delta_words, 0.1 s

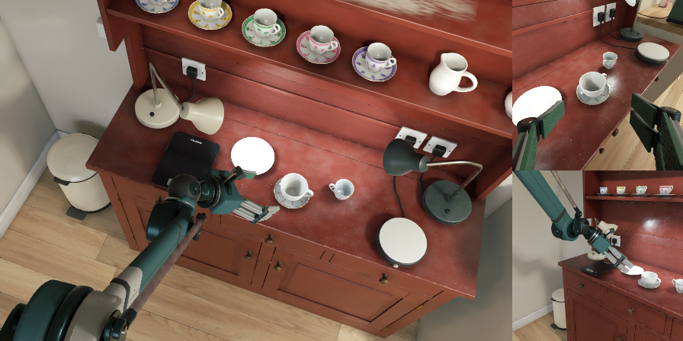R 119 1330 650, 69 65 31, 42 -1 -91, 125. Camera 1475, 7 88 48, 100 -8 0

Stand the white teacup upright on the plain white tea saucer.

R right 43 down 16 away 23 tipaway 2 ccw 7 tipright 3
